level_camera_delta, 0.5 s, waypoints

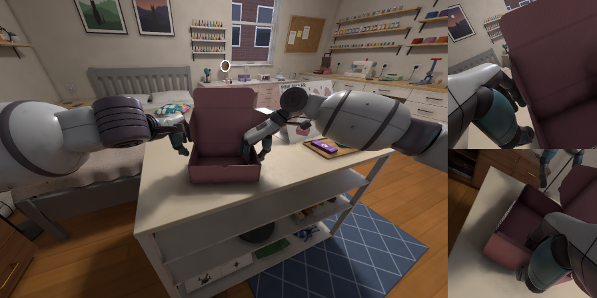R 117 349 473, 0 100 0, -100 0 -2, 3, tips 21 46 150, 29 69 152, 6 70 151. L -133 267 458, 20 91 36, 3 36 -93, 40, tips 22 -28 153, 30 -89 154, 6 -88 154. Base. Head 1 32. Camera 1183, 0 53 85, 100 0 0

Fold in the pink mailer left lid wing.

R501519502499500499497t504527488i500483492m500495497 L548508525535490518498t500500500i500504500m500499500 B500500500 E500500
